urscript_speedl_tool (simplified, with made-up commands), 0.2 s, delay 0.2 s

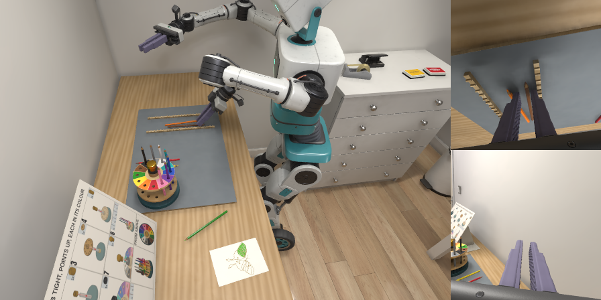R -315 459 1016, -59 10 -80, -81 -1 59, 13. L -104 769 941, -61 79 -7, 11 0 -99, 19. Base. Camera 1640, 1 71 70, 100 -2 0

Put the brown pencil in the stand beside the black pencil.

right: speedl(in_tool([0.000, 0.000, 0.000, 0.00, 0.00, 0.00]), a=5)
right: rq_move(230)
left: speedl(in_tool([0.002, 0.002, 0.002, 0.00, -0.01, 0.00]), a=5)
left: rq_move(217)
set_base([0.000, 0.000, 0.00])
